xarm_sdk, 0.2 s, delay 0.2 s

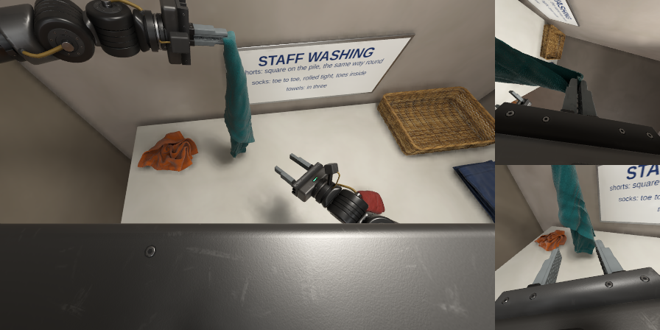R 389 -122 286, 73 64 -23, 66 -75 0, 58. L 572 59 565, 28 -93 -22, 7 -21 98, 4. Base. Head 0 63. Camera 114 0 818, 45 0 -89, 0 -100 0
right.set_servo_cartesian([389.1, -122.0, 285.6, -179.0, -76.4, 40.1])
right.set_gripper_position(449)
left.set_servo_cartesian([571.6, 59.2, 564.8, 102.6, 0.3, 17.0])
left.set_gripper_position(31)
base.move(0.0, 0.0, 0.0)
head.move(0.0, 63.0)

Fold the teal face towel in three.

right.set_servo_cartesian([391.2, -125.9, 291.7, -178.8, -77.0, 40.9])
left.set_servo_cartesian([564.5, 55.2, 576.1, 102.5, -0.1, 8.3])
left.set_gripper_position(0)
base.move(-0.1, 0.0, 0.0)
head.move(-0.1, 62.9)
